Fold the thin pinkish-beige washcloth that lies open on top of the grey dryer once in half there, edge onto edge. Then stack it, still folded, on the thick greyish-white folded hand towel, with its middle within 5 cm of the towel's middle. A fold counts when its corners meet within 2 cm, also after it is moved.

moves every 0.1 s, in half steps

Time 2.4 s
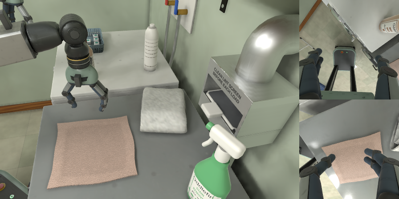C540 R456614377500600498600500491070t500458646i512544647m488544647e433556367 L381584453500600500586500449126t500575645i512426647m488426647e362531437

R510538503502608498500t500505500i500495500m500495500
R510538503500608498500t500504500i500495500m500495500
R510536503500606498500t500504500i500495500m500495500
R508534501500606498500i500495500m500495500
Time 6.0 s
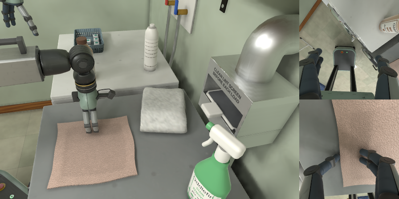C540 R457634377500600498519498402047t500468645i512533646m488533646e434573368 L381584453500600500586500449126t500575645i512426647m488426647e362531437

R503508490t500506499i500494500m500494500
R503508490t500511498i500491499m500491499
R503508488t500512498i500490499m500490499
R503508490t500511498i500490499m500490499
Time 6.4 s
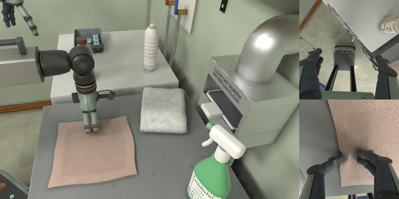C540 R458634376501600497519497402029t500478643i512525645m488525645e435573367 L381584453500600500586500449126t500575645i512426647m488426647e362531437

R501506490t500509498i500491499m500491499
R501506490t500507498i500492499m500492499
R501506490t500506499i500493499m500493499
R503506490500500500500t500505499i500494499m500494499
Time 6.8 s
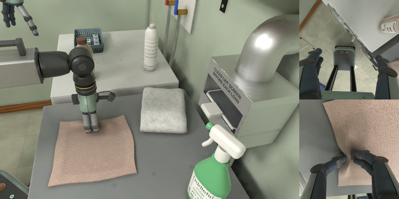C540 R458635375501600497519497402014t500486642i512517644m488517644e435573366 L381584453500600500586500449126t500575645i512426647m488426647e362531437

R503504490t500504500i500495500m500495500
R503504490t500504500i500495500m500495500
R503504490t500504500i500496500m500496500
R503504490498500500500t500505499i500496500m500496500
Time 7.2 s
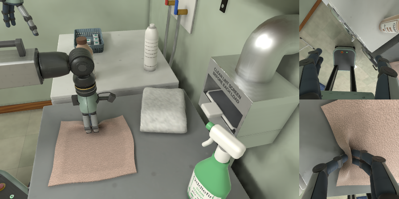C540 R458635374501600497519497402006t500489642i512513644m488512644e435573365 L381584453500600500586500449126t500575645i512426647m488426647e362531437

R503504490i500495500m500496500
R503504490t500506498i500495499m500496500
R501504488i500495499
Rt500507498i500495499m500496500
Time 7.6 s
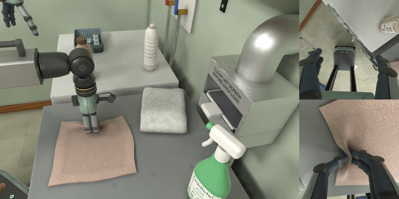C540 R458635372501600496519496402003t500490643i512511644m488510644e435573365 L381584453500600500586500449126t500575645i512426647m488426647e362531437

R501504490i500495499m500496499
hold
Rt500508497i500494499m500496499
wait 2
Rt500509497m500495499
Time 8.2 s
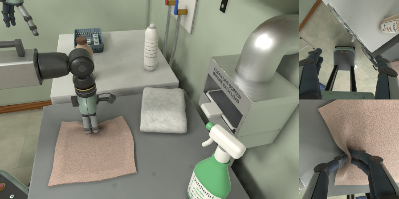C540 R458634372501600496519496402002t500490643i512510645m488509644e435573364 L381584453500600500586500449126t500575645i512426647m488426647e362531437

R502496496i500494498
R502480494504500500500
R503458490506500500500t500509496i500493498m500494498
R501434484508500503500t500509496
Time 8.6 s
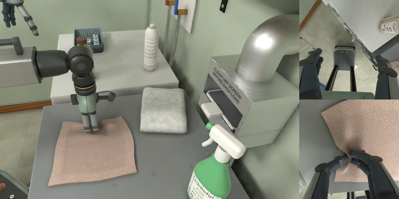C540 R459631371501600498519498402000t500491644i512509645m488508645e435571363 L382584453500600500586500449126t500575645i512426647m488426647e362531437

R504420476
R506416466
R509418453502500500500m500494498
R512426439
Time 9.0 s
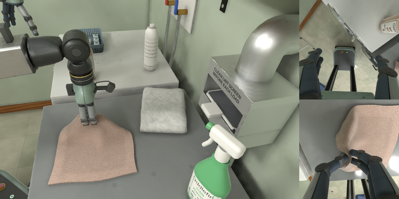C540 R460617366500600500519500402000t500491644i512509645m488508645e436560358 L381584453500600500586500449126t500575645i512426647m488426647e362531437

R513444427i500493497
R516466417
R516490417
R515508429
